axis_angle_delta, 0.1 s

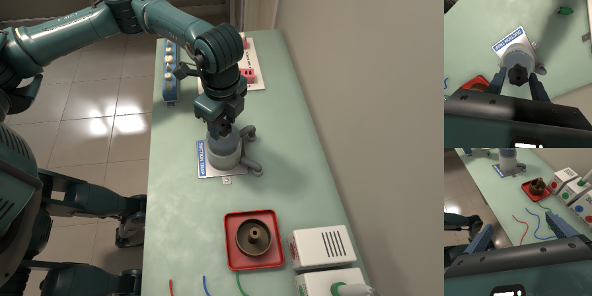R 315 -258 162, 49 63 -60, 87 -41 28, 110. L 511 126 147, 1 1 -100, 70 71 1, 48. Base. Camera 490 -208 609, 3 51 -86, 100 -9 -2

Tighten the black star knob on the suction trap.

left position: 0.0 0.0 0.0; rotation: -0.36 0.64 0.68 0.2
base: 0.0 0.0 0.0
